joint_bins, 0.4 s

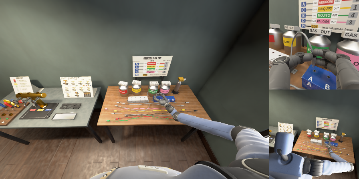R joints 28 51 -72 84 34 0 147, 886 -352 131, 94 31 -10, 32 -95 4, 2, tips 0 -15 158, 15 5 161, -15 15 161. Torso joints 931. Base. Camera 138 -15 970, 72 -5 -70, -8 -100 0

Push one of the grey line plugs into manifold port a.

130 124 125 121 131 131 132 0 128 124 130 128 131 130 128 130 130 127 128 128 128
